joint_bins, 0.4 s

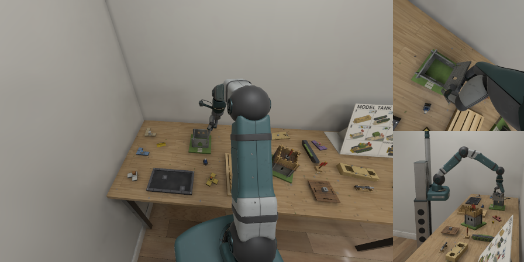R joints 11 37 85 57 19, 584 -74 939, -52 30 -80, 70 -40 -60, 0, tips 34 37 106, 20 41 106, 6 43 74. Torso joints 598. Base. Camera 19 154 1552, 68 -17 -71, -24 -97 0

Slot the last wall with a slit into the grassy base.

127 131 129 124 129 0 128 128 128 128 128 128 128 128 128 128 128 128 128
